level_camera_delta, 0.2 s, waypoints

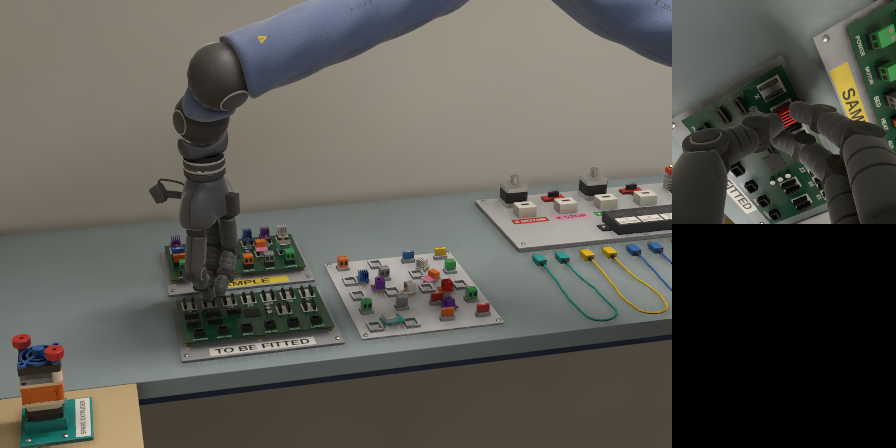R -192 731 1503, 0 100 3, 33 -3 95, 0, tips 0 -12 175, 15 14 178, -15 -3 172. Base. Camera 774, 0 39 92, 100 1 0

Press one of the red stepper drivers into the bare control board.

R501511501497500498500t500529484i500471486m500490494 B500500500
